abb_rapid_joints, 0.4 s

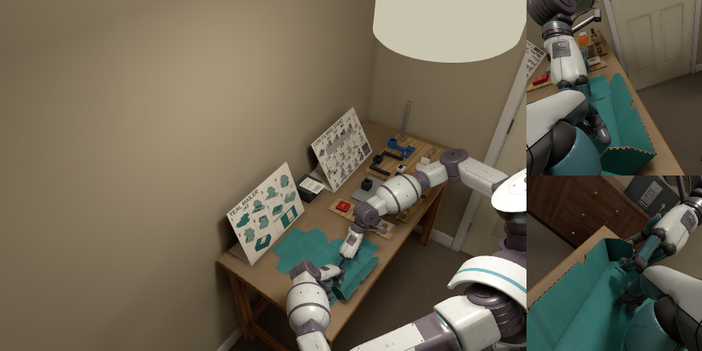R joints 87 35 -94 103 84 -41 -33, 594 52 10, 10 3 -100, -6 100 2, 119, tips 22 -13 151, 30 130 153, 6 131 154. L joints 75 60 -79 104 109 -58 -47, 540 208 30, -27 -5 -96, -16 99 -1, 29, tips 24 -24 133, 25 -92 135, 8 -54 93. Torso joints 511. Base. Camera 35 973 1493, 56 -49 -66, -71 -70 -8
T_ROB_R: MoveAbsJ [86.8,35.4,-94.4,102.5,83.9,-41.5,-33.3], vmax, fine, tool0;
T_ROB_R: g_MoveTo 119.0;
T_ROB_R: Set_thumb [22.3,-12.9,150.7];
T_ROB_R: Set_index [29.7,130.0,153.4];
T_ROB_R: Set_middle [5.6,130.6,154.4];
T_ROB_L: MoveAbsJ [75.3,60.4,-78.9,103.9,108.8,-58.2,-46.9], vmax, fine, tool0;
T_ROB_L: g_MoveTo 28.5;
T_ROB_L: Set_thumb [24.2,-24.1,133.3];
T_ROB_L: Set_index [24.6,-92.0,135.3];
T_ROB_L: Set_middle [8.5,-54.1,92.8];
Set_torso [511.3];
Set_base [0.0,0.0,0.0];

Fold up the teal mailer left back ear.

T_ROB_R: MoveAbsJ [86.6,34.8,-94.9,101.5,84.4,-42.1,-34.4], vmax, fine, tool0;
T_ROB_R: g_MoveTo 107.8;
T_ROB_R: Set_thumb [20.6,-8.3,151.5];
T_ROB_R: Set_index [29.9,129.7,154.4];
T_ROB_R: Set_middle [7.6,122.6,156.0];
T_ROB_L: MoveAbsJ [77.6,59.6,-76.4,99.0,108.3,-57.1,-53.1], vmax, fine, tool0;
T_ROB_L: g_MoveTo 28.0;
T_ROB_L: Set_thumb [24.2,-23.9,133.3];
T_ROB_L: Set_index [24.6,-92.0,135.2];
T_ROB_L: Set_middle [8.5,-54.1,93.0];
Set_torso [510.3];
